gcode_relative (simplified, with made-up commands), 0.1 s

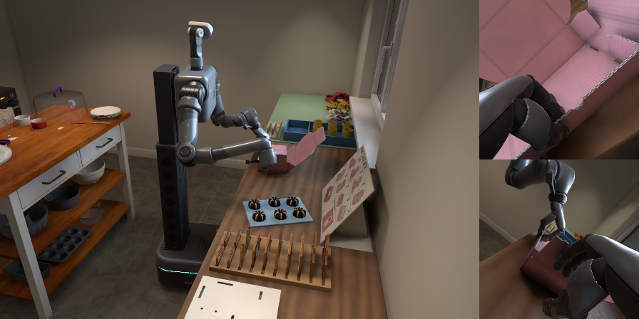R 441 -244 87, 5 44 -90, 6 89 44, 45, tips 17 16 123, 26 78 124, 6 78 124, -13 40 67. L 401 8 50, -13 1 -99, -98 14 13, 0, tips 17 -37 123, 24 -51 124, 6 -50 124, -13 -48 120. Base. Camera 449 -1839 891, -8 90 -44, 99 10 2

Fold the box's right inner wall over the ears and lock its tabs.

T1 G91 G1 X-4.8 Y12.1 Z1.6 A0.7 B-0.4 C-3.4 S46.2
T1 M100 (middle) 0.0 0.3 0.9
T2 G91 G1 X0.0 Y0.0 Z0.0 A0.0 B0.0 C0.0 S0.3
